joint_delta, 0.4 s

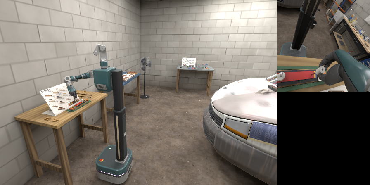R joints 77 21 -87 80 116 -90 -92, 460 25 138, -3 -2 -100, -86 50 2, 12, tips 15 31 124, 25 59 126, 6 58 125, -10 43 56, -22 42 51. Torso joints 785. Base. Camera -753 1350 768, 29 -90 -33, -95 -31 0

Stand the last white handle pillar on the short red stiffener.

R496499498499495502499488t503519494i497487495m500495498r500500500l501500500 B500500500
